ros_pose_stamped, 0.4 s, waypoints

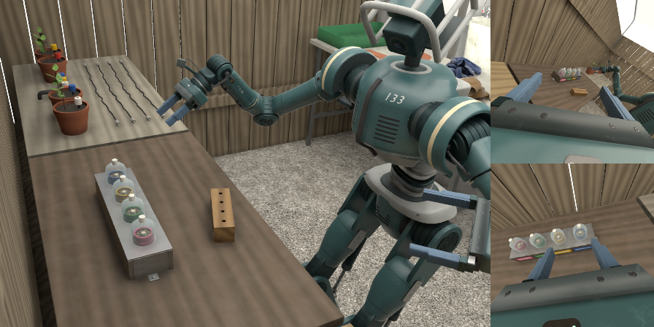R 579 -341 257, 81 3 -59, 4 -100 -1, 70. L 368 434 359, 63 -78 -7, -72 -61 32, 110. Base. Camera 925 881 825, -39 -78 -50, -90 42 4
right_pose: {position: {x: 0.5794, y: -0.3414, z: 0.2574}, orientation: {x: -0.892, y: -0.015, z: -0.452, w: 0.011}}
right_gripper: {position: 0.0699}
left_pose: {position: {x: 0.3678, y: 0.4343, z: 0.3591}, orientation: {x: 0.702, y: -0.205, z: 0.560, w: 0.389}}
left_gripper: {position: 0.1100}
base: {forward: 0.0000, left: 0.0000, turn_left: 0.000}

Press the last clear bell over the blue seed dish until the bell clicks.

finished: true
